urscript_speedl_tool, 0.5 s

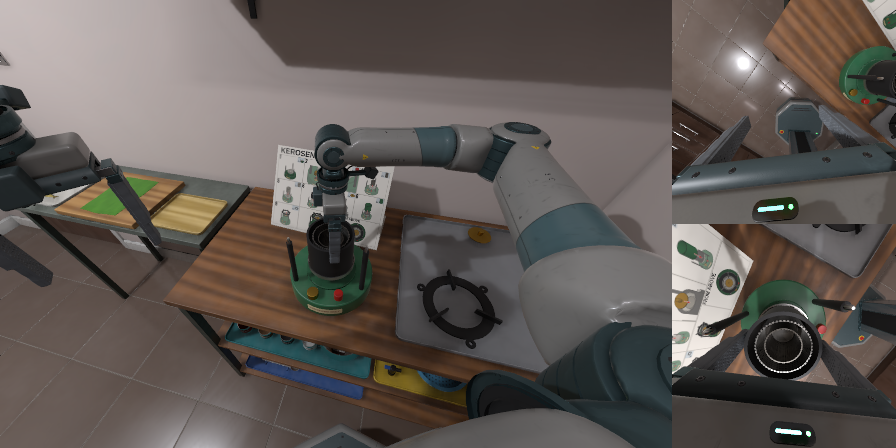R -6 491 452, 0 100 0, 6 0 -100, 128. L -350 293 237, 0 100 0, 84 0 55, 128. Base. Camera 689, 0 70 72, 100 0 0

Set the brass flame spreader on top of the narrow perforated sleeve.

speedl(in_tool([0.060, -0.014, -0.114, 0.00, 0.00, 0.07]), a=5) # right
rq_move(0) # right
speedl(in_tool([0.000, 0.000, 0.000, 0.00, 0.00, 0.00]), a=5) # left
rq_move(0) # left
set_base([0.000, 0.000, 0.000])
